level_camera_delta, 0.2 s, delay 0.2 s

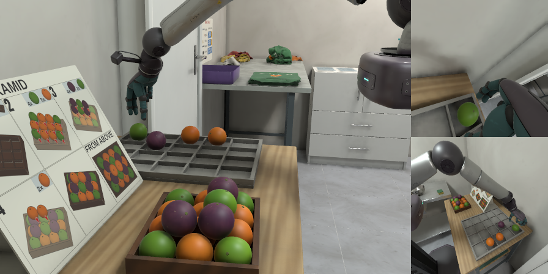R -195 267 1226, 1 100 -1, -50 1 87, 65, tips 15 7 125, 24 87 126, 6 87 126, -10 40 66, -21 39 59. Base. Camera 1205, 0 27 96, 100 -1 0

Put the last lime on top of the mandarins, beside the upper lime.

R496508517500500501501t500500500i500500500m500500500r500500500l500501500 B500500500
